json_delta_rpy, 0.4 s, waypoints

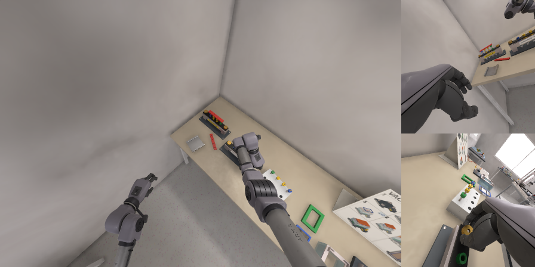R 469 -352 106, 1 -1 -100, -81 -58 0, 20, tips 15 30 124, 22 64 125, 5 67 125, -12 43 56, -28 40 50. L 326 255 209, 33 -9 -94, -91 24 -34, 38, tips 15 -20 125, 23 -73 125, 5 -73 125, -11 -40 66, -27 -37 59. Base. Head 0 62. Camera 225 0 968, 47 0 -88, 0 -100 0

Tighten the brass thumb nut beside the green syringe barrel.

{"right": {"position": {"x": -3.8, "y": 0.3, "z": 0.1}, "rotation": {"roll": 0.5, "pitch": 0.5, "yaw": -1.5}, "grip": 0.24, "thumb": {"thumb_x": -0.2, "thumb_y": -0.9, "thumb_z": -0.6}, "index": {"index_x": 0.0, "index_y": 2.4, "index_z": -0.2}, "middle": {"middle_x": 0.0, "middle_y": 2.7, "middle_z": -0.3}, "ring": {"ring_x": 0.0, "ring_y": -0.3, "ring_z": 0.6}, "little": {"little_x": 0.0, "little_y": -1.0, "little_z": 1.0}}, "left": {"position": {"x": -2.1, "y": 0.7, "z": -0.6}, "rotation": {"roll": 0.0, "pitch": 0.2, "yaw": 0.0}, "thumb": {"thumb_x": 0.3, "thumb_y": -0.2, "thumb_z": 0.0}, "index": {"index_x": -0.4, "index_y": 0.0, "index_z": 0.0}, "middle": {"middle_x": 0.0, "middle_y": -0.7, "middle_z": -0.2}, "ring": {"ring_x": -0.2, "ring_y": 0.0, "ring_z": 0.1}, "little": {"little_x": -0.3, "little_y": 0.1, "little_z": 0.0}}, "base": {"forward": -0.1, "left": 0.0, "turn_left": 0.0}}
